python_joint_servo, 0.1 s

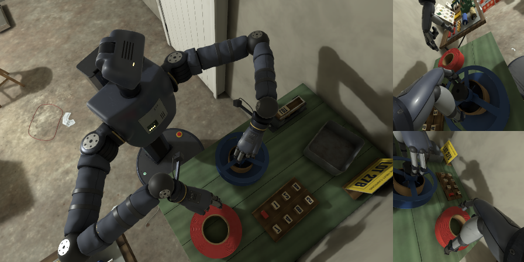R joints 101 52 -80 125 -102 78 -128, 468 -128 200, 0 0 -100, 91 40 0, 96, tips 15 -12 123, 23 106 124, 6 106 125, -10 40 67, -21 39 60. L joints 102 52 -93 107 118 -62 -33, 472 124 159, 1 0 -100, -10 99 0, 70, tips 1 1 122, 24 -83 125, 6 -84 125, -10 -40 66, -22 -39 59. Torso joints 623. Base. Camera 582 -185 1046, -32 27 -91, 78 62 -9
right.servo_j([1.757, 0.909, -1.389, 2.182, -1.786, 1.358, -2.242])
right.gripper.move(0.096)
right.move_thumb(0.015, -0.012, 0.123)
right.move_index(0.023, 0.106, 0.124)
right.move_middle(0.006, 0.106, 0.125)
right.move_ring(-0.010, 0.040, 0.067)
right.move_little(-0.021, 0.039, 0.060)
left.servo_j([1.784, 0.905, -1.626, 1.871, 2.062, -1.074, -0.575])
left.gripper.move(0.070)
left.move_thumb(0.001, 0.001, 0.122)
left.move_index(0.024, -0.083, 0.125)
left.move_middle(0.006, -0.084, 0.125)
left.move_ring(-0.010, -0.040, 0.066)
left.move_little(-0.022, -0.039, 0.059)
torso.move(0.623)
base.move(0.000, 0.000, 0.000)

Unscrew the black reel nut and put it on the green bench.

right.servo_j([1.760, 0.912, -1.387, 2.187, -1.783, 1.361, -2.240])
right.move_ring(-0.010, 0.040, 0.066)
right.move_little(-0.021, 0.039, 0.059)
left.servo_j([1.786, 0.906, -1.625, 1.872, 2.064, -1.077, -0.575])
left.gripper.move(0.060)
left.move_thumb(0.015, -0.009, 0.125)
left.move_index(0.024, -0.084, 0.125)
left.move_little(-0.021, -0.039, 0.059)
base.move(0.000, 0.000, -0.002)
